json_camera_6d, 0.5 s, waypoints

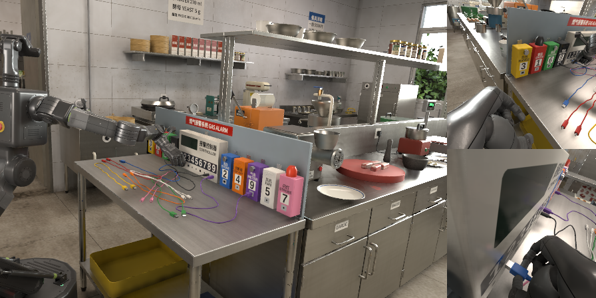R -229 93 1822, 20 87 44, 74 17 -66, 4, tips 21 33 107, 18 58 109, 7 45 62, -10 43 55, -22 42 50. L -745 -101 2089, 22 87 -44, -91 3 -41, 13, tips 15 -27 124, 15 -66 125, 6 -44 74, -10 -41 66, -21 -39 59. Base. Camera 526, 6 -98 -21
{"right": {"position": [-0.229, 0.093, 1.822], "rotation": [0.648, -0.459, 0.608, 0.735, 0.166, -0.657], "gripper": 0.004, "thumb": [0.021, 0.033, 0.107], "index": [0.018, 0.058, 0.109], "middle": [0.007, 0.045, 0.062], "ring": [-0.010, 0.043, 0.055], "little": [-0.022, 0.042, 0.050]}, "left": {"position": [-0.745, -0.101, 2.089], "rotation": [0.347, -0.490, -0.800, -0.910, 0.028, -0.413], "gripper": 0.013, "thumb": [0.015, -0.027, 0.124], "index": [0.015, -0.066, 0.125], "middle": [0.006, -0.044, 0.074], "ring": [-0.010, -0.041, 0.066], "little": [-0.021, -0.039, 0.059]}, "base": [0.000, 0.000, 0.000]}

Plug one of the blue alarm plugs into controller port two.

{"right": {"position": [-0.225, 0.092, 1.825], "rotation": [0.647, -0.462, 0.606, 0.735, 0.167, -0.657], "gripper": 0.000, "thumb": [0.022, 0.054, 0.095], "index": [0.023, 0.039, 0.095], "middle": [0.007, 0.045, 0.062], "ring": [-0.010, 0.043, 0.055], "little": [-0.022, 0.042, 0.051]}, "left": {"position": [-0.745, -0.101, 2.088], "rotation": [0.352, -0.487, -0.799, -0.909, 0.026, -0.416], "gripper": 0.013, "thumb": [0.015, -0.027, 0.124], "index": [0.015, -0.067, 0.125], "middle": [0.006, -0.043, 0.074], "ring": [-0.010, -0.041, 0.066], "little": [-0.021, -0.039, 0.060]}, "base": [0.000, 0.000, 0.000]}
